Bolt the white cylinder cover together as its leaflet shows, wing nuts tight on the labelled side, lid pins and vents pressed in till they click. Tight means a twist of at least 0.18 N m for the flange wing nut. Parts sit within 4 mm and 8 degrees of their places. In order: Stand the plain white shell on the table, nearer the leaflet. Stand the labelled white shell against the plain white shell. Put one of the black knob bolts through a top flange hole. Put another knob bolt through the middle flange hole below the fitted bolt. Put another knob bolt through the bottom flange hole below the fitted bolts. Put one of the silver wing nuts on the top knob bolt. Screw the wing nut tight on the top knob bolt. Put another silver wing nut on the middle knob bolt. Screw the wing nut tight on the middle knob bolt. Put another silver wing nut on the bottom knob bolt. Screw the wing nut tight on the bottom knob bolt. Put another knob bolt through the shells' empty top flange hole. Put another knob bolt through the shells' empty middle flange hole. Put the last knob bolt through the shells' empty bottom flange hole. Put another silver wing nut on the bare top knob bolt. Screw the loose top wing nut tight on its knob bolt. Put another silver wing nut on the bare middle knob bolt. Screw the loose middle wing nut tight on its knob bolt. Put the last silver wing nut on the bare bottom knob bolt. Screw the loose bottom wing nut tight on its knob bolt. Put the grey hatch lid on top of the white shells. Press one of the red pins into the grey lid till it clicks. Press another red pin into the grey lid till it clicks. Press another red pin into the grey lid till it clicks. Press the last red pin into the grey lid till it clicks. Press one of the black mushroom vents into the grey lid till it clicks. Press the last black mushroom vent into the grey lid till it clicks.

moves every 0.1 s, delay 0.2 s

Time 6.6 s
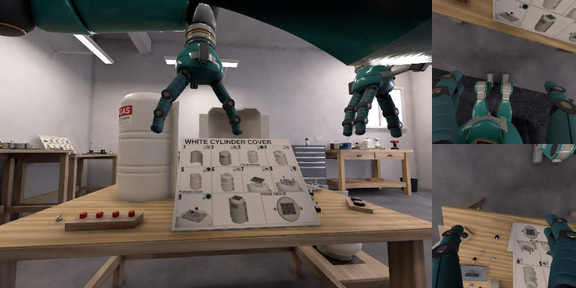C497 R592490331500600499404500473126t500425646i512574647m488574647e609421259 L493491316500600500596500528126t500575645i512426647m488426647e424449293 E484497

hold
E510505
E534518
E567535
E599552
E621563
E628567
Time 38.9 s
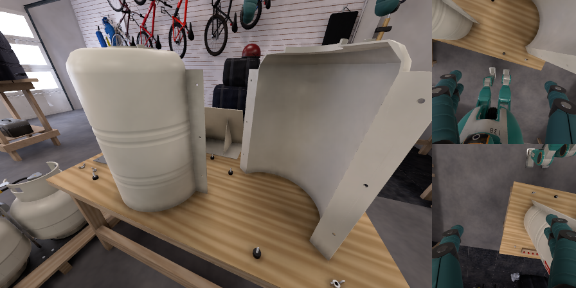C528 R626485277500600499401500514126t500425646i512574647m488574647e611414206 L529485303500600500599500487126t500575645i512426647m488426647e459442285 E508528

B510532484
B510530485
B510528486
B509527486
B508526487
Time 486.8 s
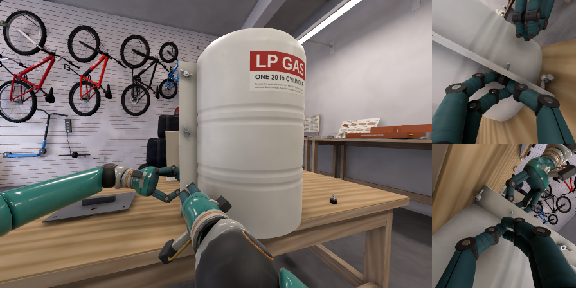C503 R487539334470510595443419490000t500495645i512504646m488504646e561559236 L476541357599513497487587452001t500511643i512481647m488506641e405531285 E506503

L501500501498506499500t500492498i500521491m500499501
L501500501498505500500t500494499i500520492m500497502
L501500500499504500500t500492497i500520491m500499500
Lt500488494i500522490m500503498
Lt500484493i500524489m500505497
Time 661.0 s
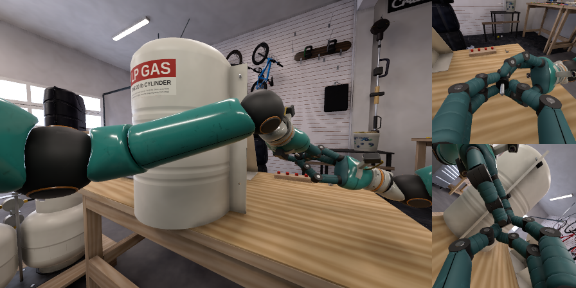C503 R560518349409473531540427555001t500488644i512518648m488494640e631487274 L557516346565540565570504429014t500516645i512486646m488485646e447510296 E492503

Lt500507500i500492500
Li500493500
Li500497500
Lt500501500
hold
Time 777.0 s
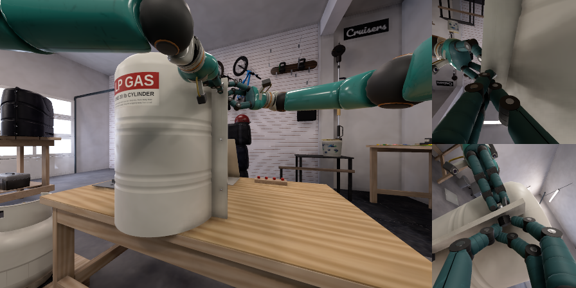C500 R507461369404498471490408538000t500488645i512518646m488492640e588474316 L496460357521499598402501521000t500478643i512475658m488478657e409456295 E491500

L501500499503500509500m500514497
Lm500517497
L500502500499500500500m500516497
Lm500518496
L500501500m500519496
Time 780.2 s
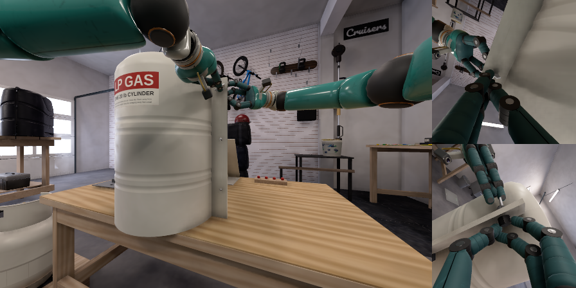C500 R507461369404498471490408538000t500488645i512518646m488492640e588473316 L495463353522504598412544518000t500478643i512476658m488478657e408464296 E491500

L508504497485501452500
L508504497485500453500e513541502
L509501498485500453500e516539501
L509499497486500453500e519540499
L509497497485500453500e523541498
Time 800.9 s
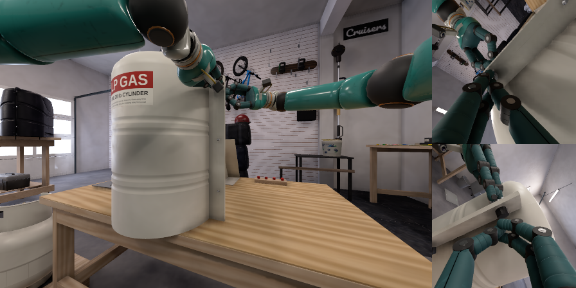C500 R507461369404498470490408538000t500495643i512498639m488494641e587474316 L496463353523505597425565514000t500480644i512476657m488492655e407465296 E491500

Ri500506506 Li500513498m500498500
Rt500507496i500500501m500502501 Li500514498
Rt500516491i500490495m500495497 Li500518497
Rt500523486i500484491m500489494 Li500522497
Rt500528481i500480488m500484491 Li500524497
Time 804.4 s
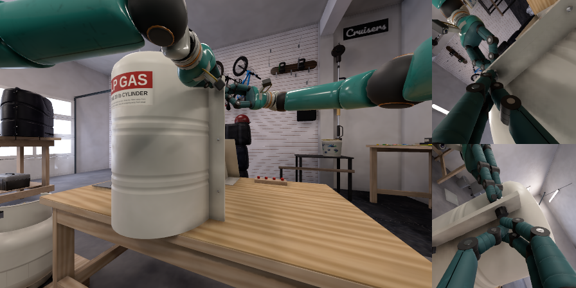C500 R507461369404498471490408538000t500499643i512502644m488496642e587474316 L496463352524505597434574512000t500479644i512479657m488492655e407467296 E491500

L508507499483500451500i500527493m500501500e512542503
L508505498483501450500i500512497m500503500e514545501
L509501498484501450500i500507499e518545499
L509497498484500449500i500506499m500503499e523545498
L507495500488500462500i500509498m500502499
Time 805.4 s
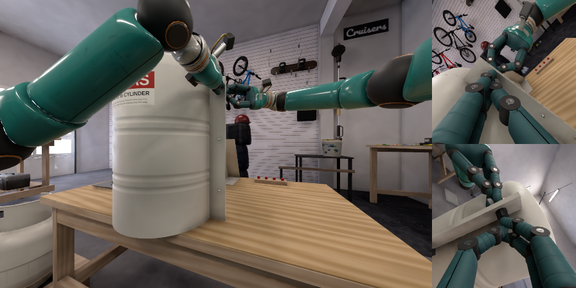C500 R508461369404498471491408538000t500499643i512502644m488496642e588474316 L504465353534508594551582474000t500478643i512480657m488488656e420500298 E491500

L493501507513499543500i500512498e485461501
L493500506513499543500i500514498m500504499e488462500
Rt500520486m500488493 L492498506512499543500i500515497m500504500e491464499
L492497506513499543500i500512498e492463497
Rt500521486i500484491 L494497506510499534500i500511499
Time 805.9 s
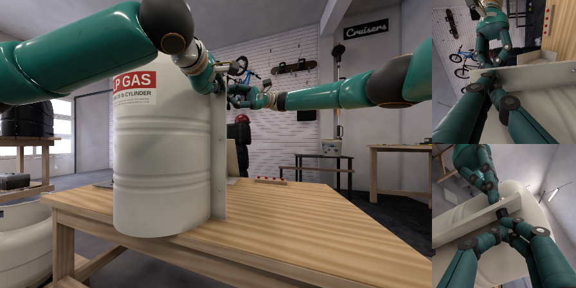C500 R508461370404498472491408538000t500499643i512502644m488496642e587473316 L500466355528508596477597498000t500478643i512478658m488489655e412481298 E491500

Rt500521485m500487493 L497498505504499516500i500515498m500503499
L498499505501499505500m500501500
Ri500483491 Lm500503499
Rt500522485m500487492 Li500519497m500504499
Li500521497
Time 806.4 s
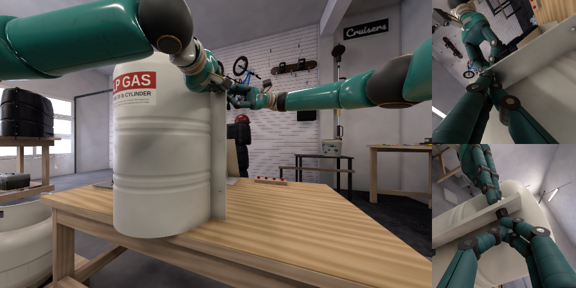C500 R508461370404498472491408538000t500500643i512502644m488496643e587474316 L498465356525507596443582509000t500478643i512474658m488490656e409471297 E491500

Li500523496m500504499
Li500525495m500505499
hold
Li500525495
Li500526494
Li500528493
Li500531492
Li500534491
Li500536489
Li500538488
Li500540487
Li500541487m500505500
Li500542486
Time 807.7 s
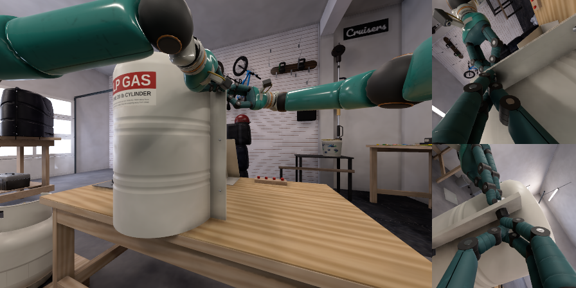C500 R508461370404498472491408538000t500500643i512502644m488496642e587474316 L499465356526507596443582509000t500478643i512477657m488491655e409471297 E491500

L498501505i500544485
Li500545484m500503500
Li500546483m500504499
Lt500484489i500548482m500506499
Lt500482487i500549481m500508498
Lt500480485i500550480m500509497
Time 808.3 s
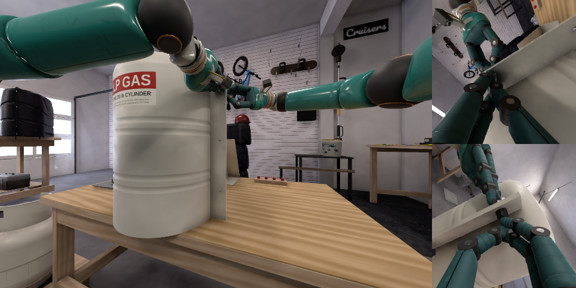C500 R508461370404498472491408538000t500500643i512502644m488496642e587474316 L499465355526507596444582509000t500478643i512478657m488492656e409471297 E491500

Lt500478483m500508498
Lt500476481i500550480m500508497
Lt500474479m500501499
Lt500472477m500508497
Lt500478483m500501499
Rm500487493 Lt500488491m500497500
Lm500491502
Rt500521486 Lt500492494m500490502
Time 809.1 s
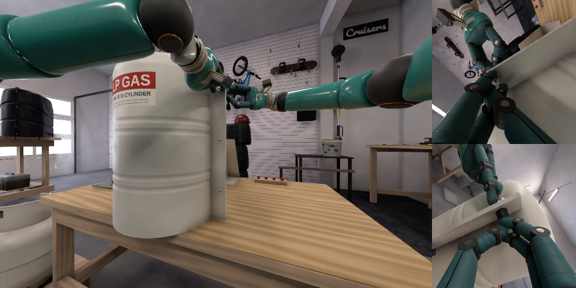C500 R508461370404498472491408538000t500500643i512502644m488496642e587474316 L499464356526506596444582510000t500470638i512482657m488501653e410471298 E491500

Rt500520486i500484491m500488493 Lt500492494i500546481
hold
Lt500492494i500545482
Rt500521486i500483491m500487493
hold
Ri500484491m500488493 Li500544483
Rt500520486
Lt500492494
hold
Rt500521486i500483491m500487493 Li500544483
hold
Rt500520486i500484491m500488493
Rt500520487i500484492
Rt500520486i500484491
R499500497t500515490i500489494m500493496 L495505504
R500500498t500497498i500504499m500509501 L494505502
R503500499t500479502i500519502m500526504 L494505499i500543484
R507500502t500473502i500520502m500524504 L493504496
R511500504t500476503i500521502m500522505 L493504492i500544483
R513500504i500512501m500515502 L492504488
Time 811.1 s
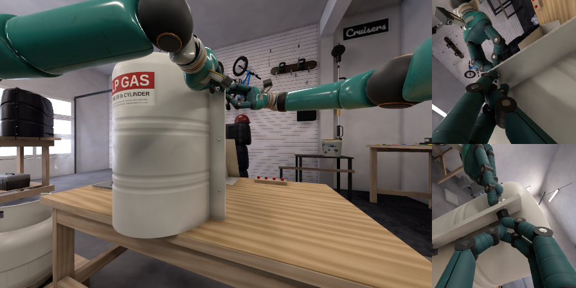C500 R509461369404498471490408538000t500495642i512507644m488500641e587474316 L499464355526506596443582510000t500471639i512482657m488502653e409471297 E491500

R513500504 L492504488i500545483
R511501504m500506500 L493503491i500545482
R506501502 L495503495
R502500501 Li500527492
L498502500i500510498
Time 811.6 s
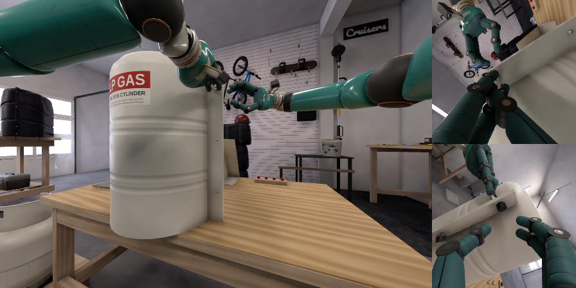C500 R515461371404498471491408538039t500471645i512527647m488527647e587473316 L496465350525507597443582509000t500472639i512485656m488503653e407471296 E491500

Li500505499
Li500505499
Li500505499
Lt500494495i500504499
L499500499
L499500497i500504499
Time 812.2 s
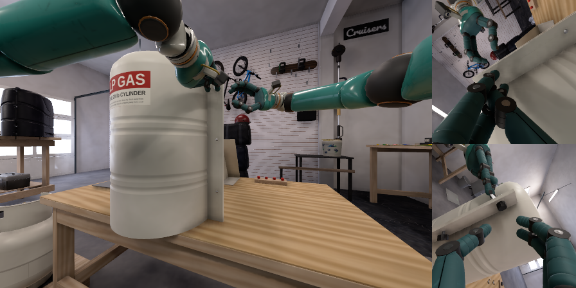C500 R516461372404498471490408538039t500471645i512527647m488528646e587473316 L495465349524508597442581508000t500469637i512484657m488501653e407471296 E491500

L498500495i500507499
L497500495t500495496
L498500495
L499500497e498495499
L499500499i500505499e499496499
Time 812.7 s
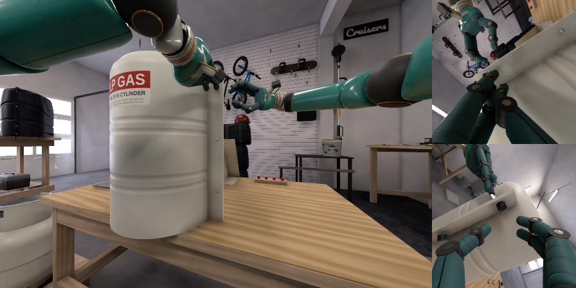C500 R516461372404498471490408538039t500471645i512527647m488528646e587473316 L494465347524508597442581508000t500467636i512483657m488501653e406471296 E491500

hold
hold
Li500504499
Li500503500
hold
hold
Li500506499
Li500506499
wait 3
L500500499500500499500
R500500497500502499500 L500500498498501495500
R499499492501506499500 L500500496496502489500
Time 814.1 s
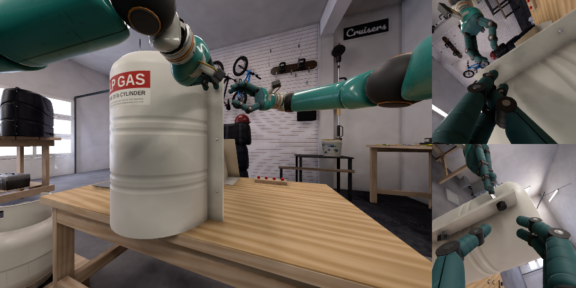C500 R516461372404498471490408538039t500471645i512527647m488528646e587473316 L494465347524508597443581508000t500467636i512482657m488501653e406470296 E491500

R499497487502510500500 L499501494494502483500
R499497484502512500500 L499501492492503478500
R499497485502511499500 L499501492491504475500e492519496
R499498489501508499500 L498501493491504475500e493519495
R499499495501504500500 L498501494493503480500e495518496
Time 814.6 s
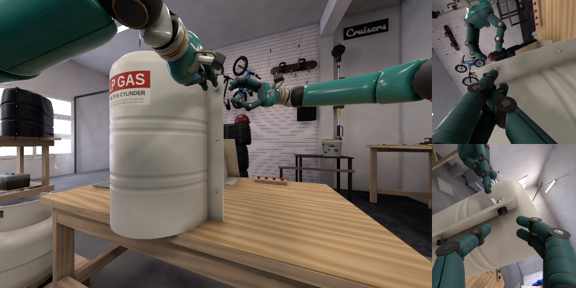C500 R515460366401500486495407537039t500471645i512527647m488528646e602473309 L494465343531510595470595500000t500467636i512482657m488501653e404476295 E491500

L499501496495502486500e497512497
R500501500
L500500499500500498500
hold
hold
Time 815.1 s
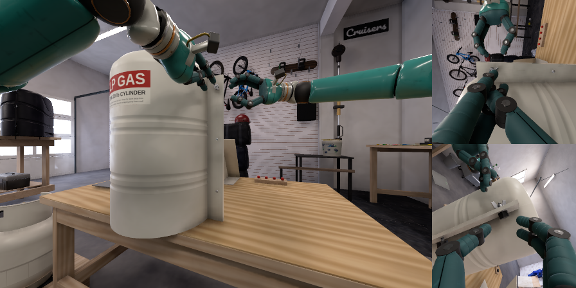C500 R515460364400500491497407536039t500471645i512527647m488528646e608472304 L494466341537509592496600491000t500467636i512482657m488501653e401483293 E491500

Lt500501501i500498500m500498501
hold
Lt500503502m500498501
Li500498500m500498501
hold
Lt500503502i500498500
Lm500498501
Lt500503502m500498501
hold
Li500498500m500498501
Lt500503502m500498501
hold
Lm500497501
Lt500517511i500489501m500485504
Lt500550521i500471500m500460506
Lt500585519i500456496m500438501
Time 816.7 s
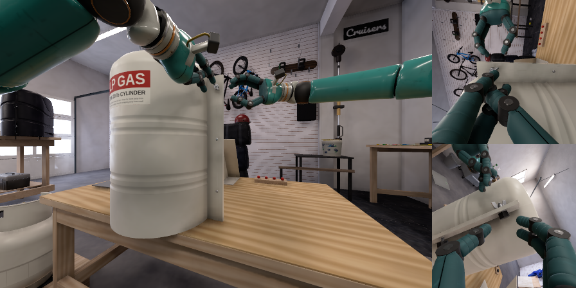C500 R515460364400500491497407536039t500471645i512527647m488528646e608472304 L494466341537509592497600492000t500466634i512484656m488505652e401483293 E491500

Lt500605513i500449493m500427496
Lm500423494
Li500452494m500424493
Lt500606516m500429493
Lm500426492
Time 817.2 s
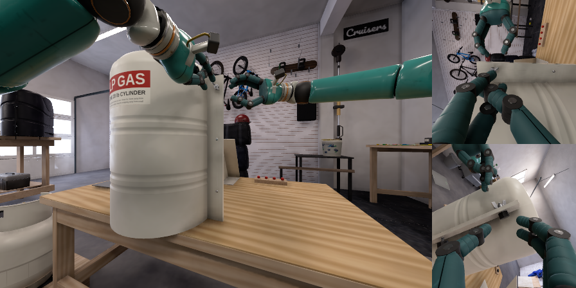C500 R515460364400500491497407536039t500471645i512527647m488528646e608472304 L494466341537509592497600492000t500466631i512476655m488498654e401483293 E491500

Li500482494m500447491
Lt500528491i500490496m500481493
hold
hold
Lt500502499
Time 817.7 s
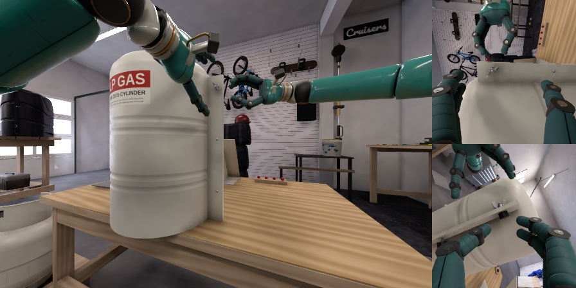C500 R515460364400500491497407536039t500471645i512527647m488528646e608472304 L494466341537509592497600492126t500572647i512428647m488428648e401483293 E491500

hold
hold
R496500501t500504500i500497500m500496500
R492500502500499500500t500507499i500494499m500495499
R487500502499498500500t500502500i500497500m500498500
R484500502499498499500t500508498i500493499m500494499
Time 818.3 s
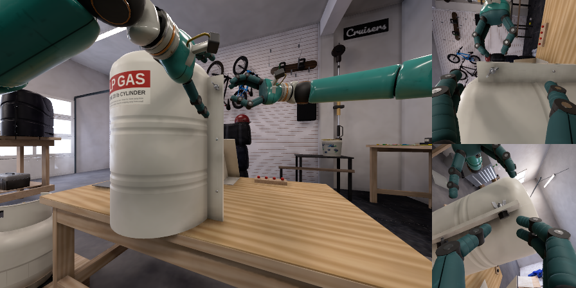C500 R514460364400500491497407536038t500472645i512527647m488527646e608472305 L494466341537509592497600492126t500575645i512426647m488426647e401483293 E491500

R483500501t500499501i500500501m500500501
R485501500500499500500
R488501499i500503500
R492500499
Ri500501500
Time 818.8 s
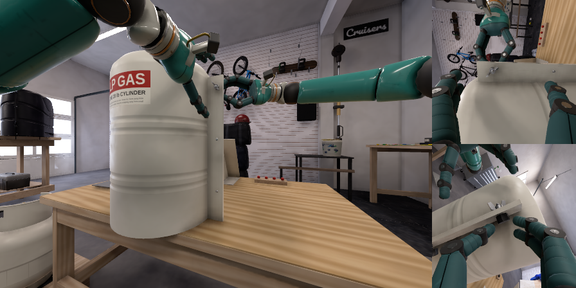C500 R506460365401501488495407537029t500476645i512522647m488523647e602473309 L494466341537509593497600492126t500575645i512426647m488426647e401483293 E491500

hold
hold
Rt500505500i500495500m500494500
hold
R499499500t500505500i500495500m500494500
Rt500505500i500495500m500494500
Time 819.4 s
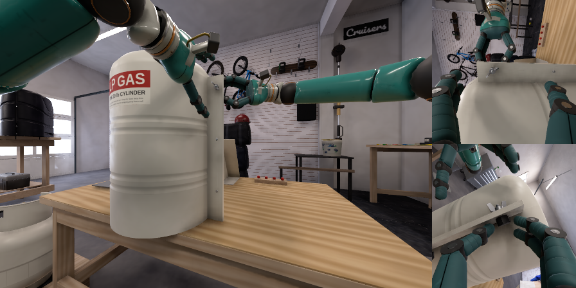C500 R504460364401501488495407536027t500478646i512522647m488521647e601473309 L494466341537509592497600492126t500575645i512426647m488426647e401483293 E491500

Rt500505500i500495500m500494500
Rt500505500i500495500m500494500
Rt500500499i500499500m500494500
R500500500m500494499
Rt500500499m500494499
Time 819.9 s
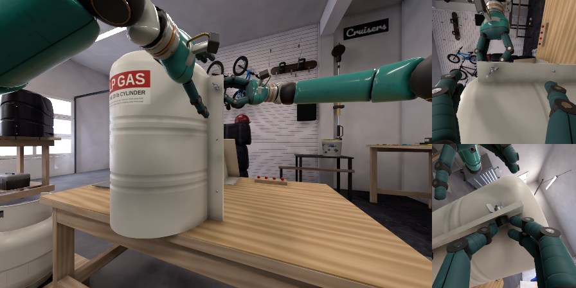C500 R504460364401501488495407537015t500483646i512517647m488513647e601473309 L494466341537509592497600492126t500575645i512426647m488426647e401483293 E491500

Rm500494500
Rt500506498i500494498m500497498
Rt500517493i500485494m500489494
Rt500527486i500477490m500483490
Rt500528484i500475488m500483490
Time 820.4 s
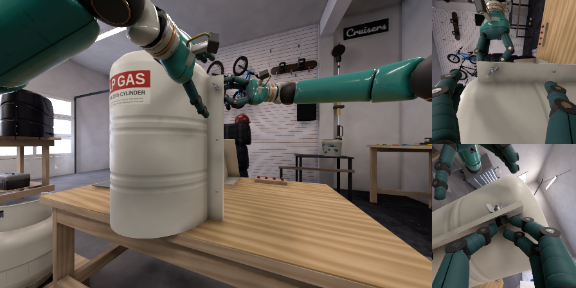C500 R504460364401500488495407537010t500483645i512516647m488504645e601473309 L494466341537509592497600492126t500575645i512426647m488426647e401483293 E491500

Rt500527485i500473488m500489494
Ri500472487m500493496
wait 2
Lt500494503i500503502m500503501
Lt500466510i500515506m500514505
Lt500433508i500538510m500536510
Lt500410491i500550508m500556508
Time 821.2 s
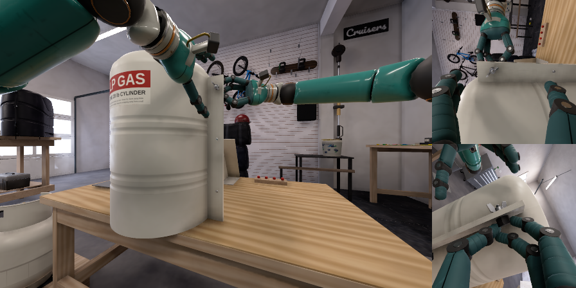C500 R504460364401500488495407537001t500486644i512516647m488493639e601473309 L494466341537509592497600492126t500574646i512427647m488427647e401483293 E491500

Lt500416473i500546503m500545504
Lt500447474i500528500m500526500
hold
Lt500483487m500509499
Lt500483487
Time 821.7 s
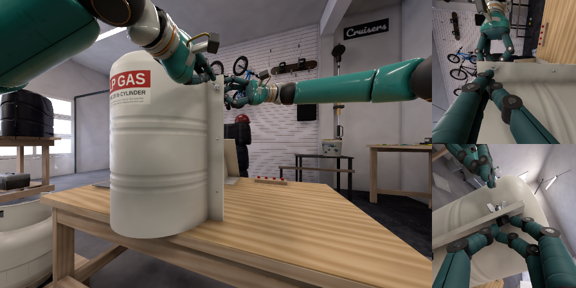C500 R504460364401500488495407537001t500486644i512516647m488493639e601473309 L494466341537509592497600492000t500477643i512475657m488475658e401483293 E491500

L503500503497500492500i500511499
L507500509491499479500t500485489
Rt500521490i500476490m500497499 L509500511488498470500t500483487i500512499
L509498509487499467500t500485489i500512499e518529503
Rt500524488i500474488m500495497 L507498506490500473500t500483487e513521501
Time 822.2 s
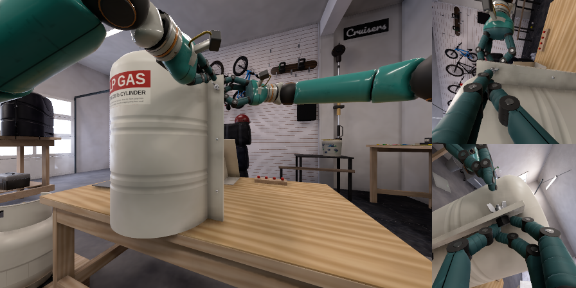C500 R504460364401500488495407537001t500486644i512516647m488493639e601473309 L495466343538509592512598485000t500476642i512473658m488474658e404487294 E491500

Rt500519491i500479491m500499499 L503499502496500487500t500485489i500510499e506510500
Rt500513495i500484494m500503502 L501499500499500497500t500483487
Rt500511496i500485495m500505503 Lt500485489
Rm500504502 Lt500483487i500511499
Rt500512495 L502501503t500485489
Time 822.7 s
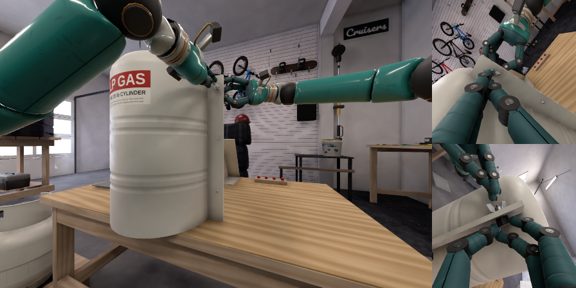C500 R504460364401500488495407537002t500485645i512516647m488494640e601473309 L498465345540508591546584473000t500477642i512473658m488474658e409496295 E491500

L505502509t500483487
L505503512504500507500t500485489
L501503511509500521500t500483487
L497502507512500531500t500485489
L494501504513499534500t500483487e487468500
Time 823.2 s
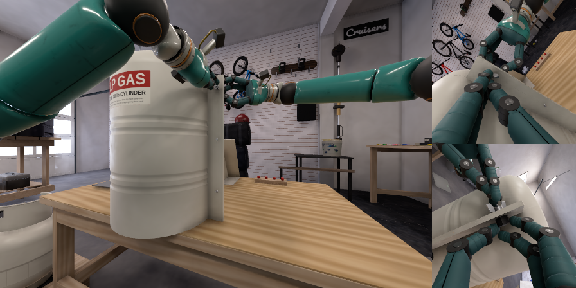C500 R504460364401500488495407536005t500485645i512516647m488498642e601473309 L500466349539508592542587475000t500477642i512473658m488474658e410496295 E491500

L495501502510499527500t500485489
L498500501505500512500t500483487
L500500500501501503500t500485489i500511499
Lt500483487
Lt500485489
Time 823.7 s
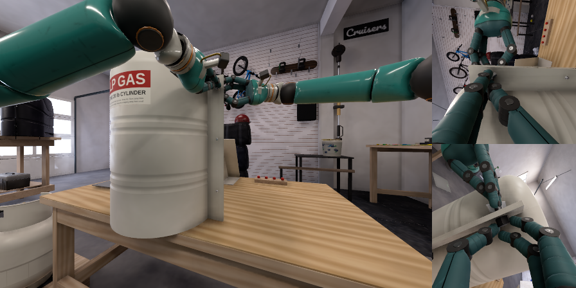C500 R504460364401500488495407537005t500485645i512516647m488498642e601473309 L497467351535508593497600492000t500477642i512473658m488475658e406484295 E491500

L499499500504500511500t500483487
L495499502512499531500t500485489
L495498502513500534500t500483487m500510499e493470497
Rt500514494i500484494m500498499 L498499501507500519500t500485489i500513499m500511499
Lt500483487i500516498m500508499
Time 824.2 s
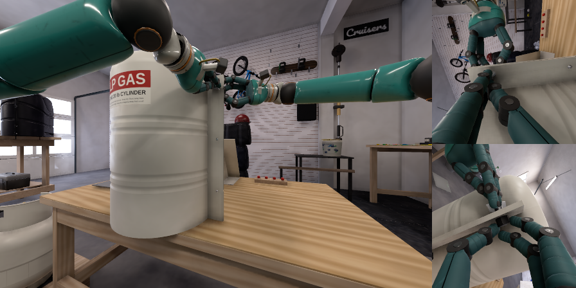C500 R504460364401501488495407537005t500485645i512516647m488498642e601473309 L496466352533508594476597500000t500477642i512472658m488476657e404479295 E491500

Lt500485489i500519498m500507499
Lt500483487i500522497m500506499
L500499500504500511500t500485489i500525496m500507499
L497497501512500530500t500483487i500527495m500508499
L496496502512500533500t500485489i500530494m500509499e496472496
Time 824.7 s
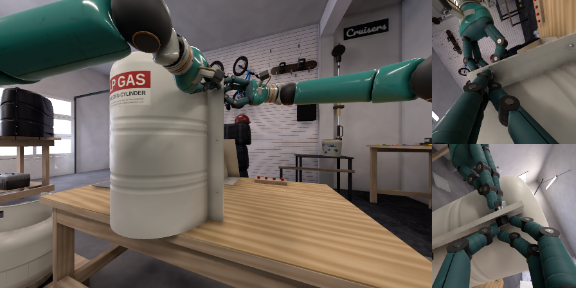C500 R504460364401500488495407537004t500485645i512516647m488496642e601473309 L495466352531508595458591506000t500477642i512471658m488478657e403475294 E491500

L498498501506500518500t500483487i500533494m500508499
Lt500484489i500536493m500508499
Lt500482487i500539492m500509499
Lt500484489i500541490m500510499
Rt500507497i500492497 L501503499496500491500t500482487i500542489m500512498
Rt500501500i500499500 L504505497488500471500t500484489i500544488m500515497
